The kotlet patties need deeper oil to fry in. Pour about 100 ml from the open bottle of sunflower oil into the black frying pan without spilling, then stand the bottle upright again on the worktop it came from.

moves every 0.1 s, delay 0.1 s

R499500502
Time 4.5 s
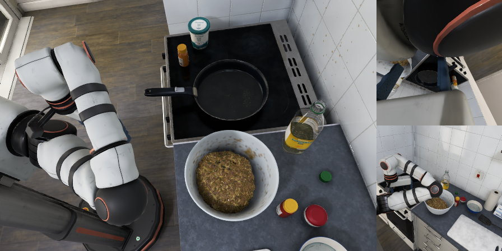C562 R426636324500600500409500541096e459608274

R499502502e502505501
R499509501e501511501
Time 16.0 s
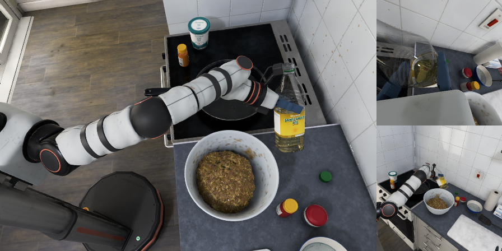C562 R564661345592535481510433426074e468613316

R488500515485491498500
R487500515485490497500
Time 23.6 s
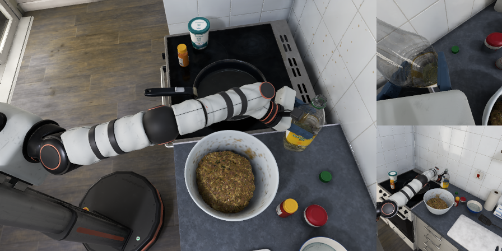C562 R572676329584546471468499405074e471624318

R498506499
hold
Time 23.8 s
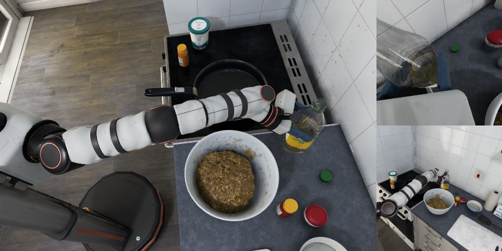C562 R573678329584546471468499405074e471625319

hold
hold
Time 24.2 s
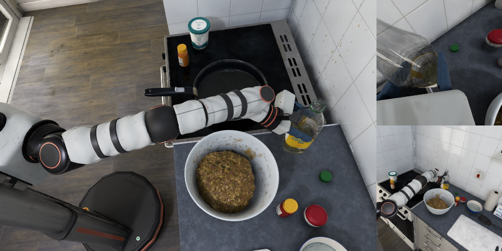C562 R573678329584546471468499405074e471625319

hold
hold
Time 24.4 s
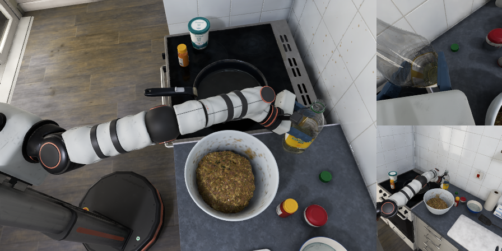C562 R573678329583547471468499405079e472625319

hold
hold
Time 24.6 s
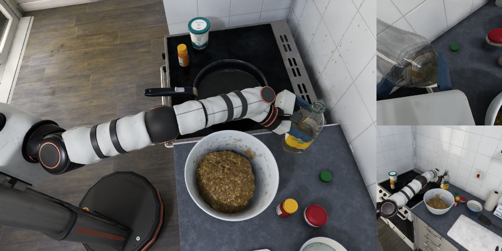C562 R573678329584547471468499405096e472625319

hold
R497499498
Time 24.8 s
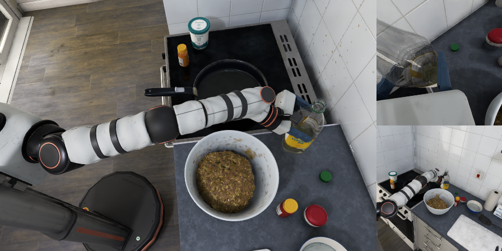C562 R572678329584547471468499405096e472625319

R496499496
R493497497
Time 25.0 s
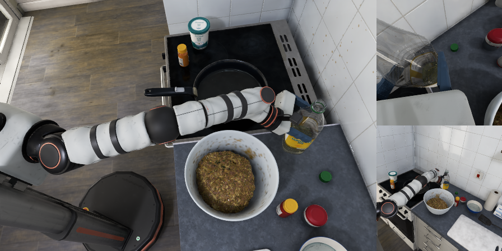C562 R572678329584547471468499405096e472625318

R489495500
R483490503
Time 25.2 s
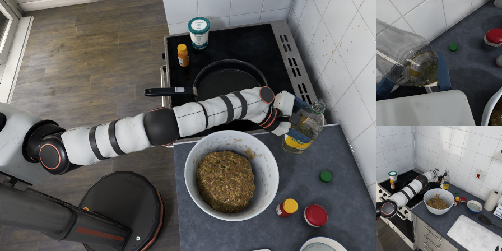C562 R571677329584547472468499405096e471624317

R478486506
R474482508
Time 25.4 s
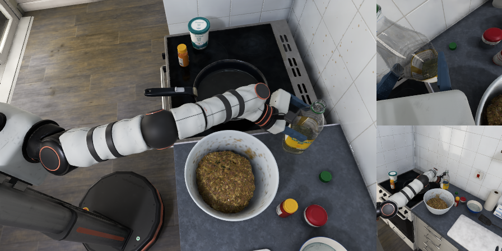C562 R567675330584547472468499405096e471621314

R471478508
R471476508
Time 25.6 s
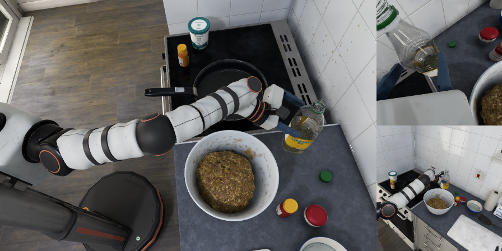C562 R562671332584547472468500405096e470618309

R473478506
R478482505500501500500
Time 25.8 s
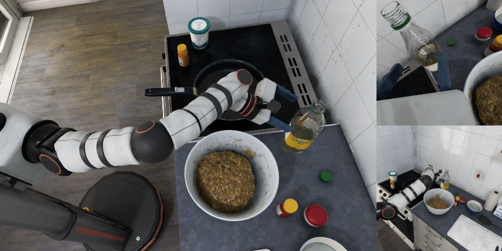C562 R556666333584547472469500405096e469616303

R483485504
R488490502
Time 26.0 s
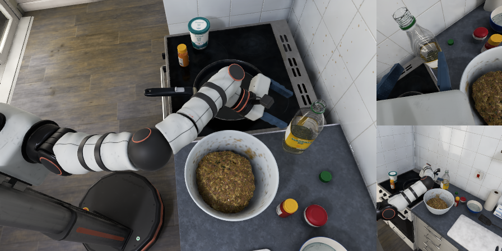C562 R551662334584547472468500405096e468615300

hold
hold
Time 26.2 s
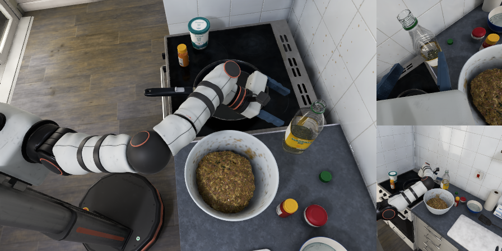C562 R549660335584547472468500405096e468615298

hold
hold
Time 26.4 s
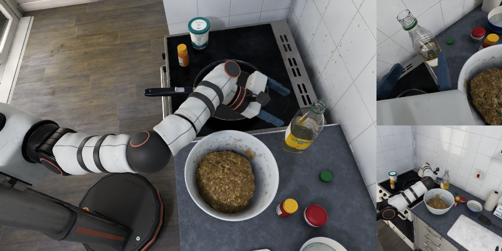C562 R550661334584547471468500405096e468615298

hold
hold
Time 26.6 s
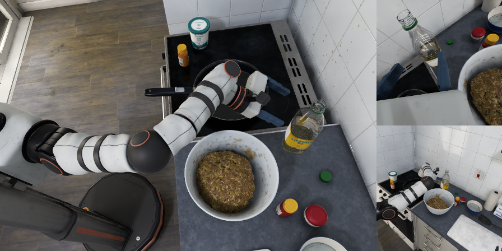C562 R550661335584547471468500405096e468615298

R499500501
hold
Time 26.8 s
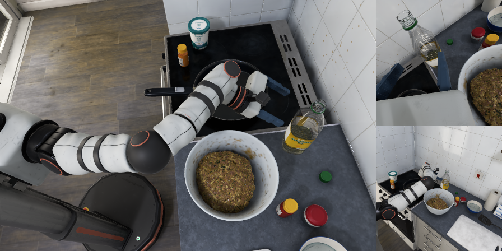C562 R550661335584547471468500405096e468615298

hold
hold
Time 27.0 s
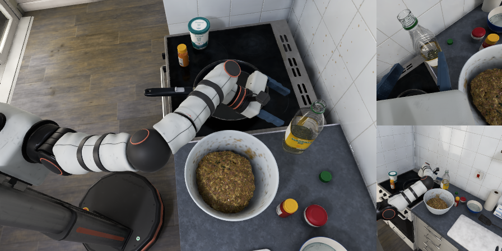C562 R550661335584547471468500405096e468615299

hold
hold
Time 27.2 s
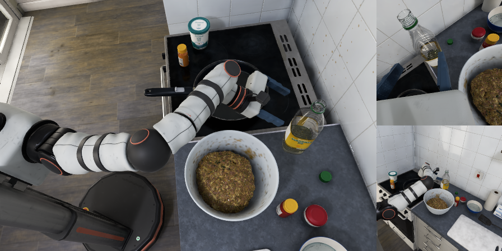C562 R550661335584547471468500405096e468615299

hold
hold
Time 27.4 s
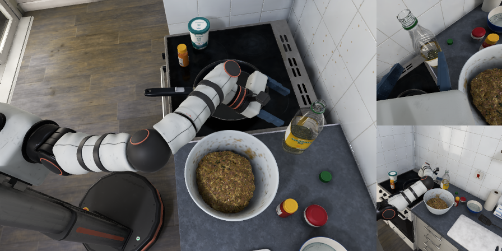C562 R550661335584547471468500405096e468615299

hold
hold
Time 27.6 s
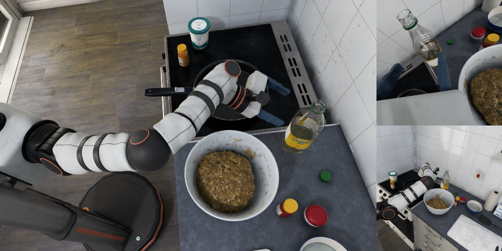C562 R550661335584547471468500405096e468615299

hold
hold
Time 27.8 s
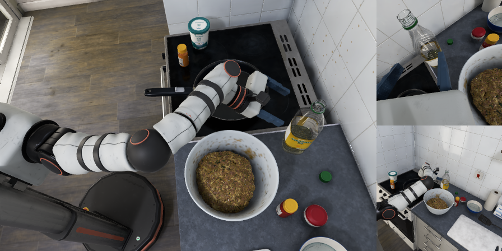C562 R550661335584547471468500405096e468615299

hold
hold
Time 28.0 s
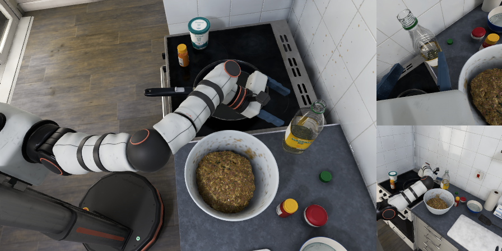C562 R550661335584547471468500405096e468615299

hold
hold
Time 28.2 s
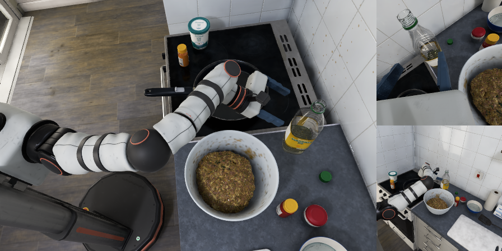C562 R550661335584547471468500405096e468615299

done
